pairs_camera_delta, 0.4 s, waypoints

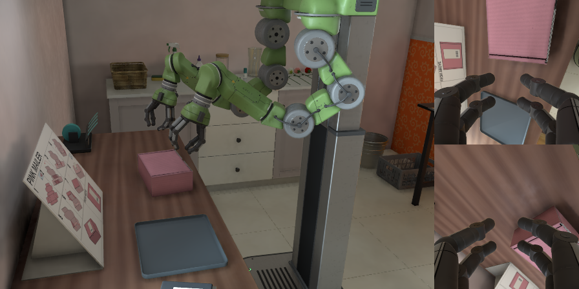R -238 -77 1632, -33 92 21, 88 38 -28, 30, tips 18 -23 146, 18 23 146, -18 23 147, -18 -23 147. L -113 6 1351, -40 90 18, 84 28 46, 33, tips 19 25 146, 18 -24 146, -18 -23 146, -18 23 146. Base. Camera 1475, 2 -93 -36

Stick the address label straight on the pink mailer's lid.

R: position x=-1 y=+0 z=+3 rotation rx=-0.2 ry=+0.0 rz=-0.1 thumb thumb_x=+0 thumb_y=+0 thumb_z=+0 index index_x=+0 index_y=+0 index_z=+0 middle middle_x=+0 middle_y=+0 middle_z=+0 ring ring_x=+0 ring_y=+0 ring_z=+0 | L: position x=-1 y=-1 z=+3 rotation rx=-0.2 ry=+0.0 rz=-0.1 grip=+7 thumb thumb_x=+0 thumb_y=+3 thumb_z=+1 index index_x=+0 index_y=-4 index_z=+1 middle middle_x=+0 middle_y=-4 middle_z=+1 ring ring_x=+0 ring_y=+5 ring_z=+1 | base forward=-12 left=+33 turn_left=+1.0
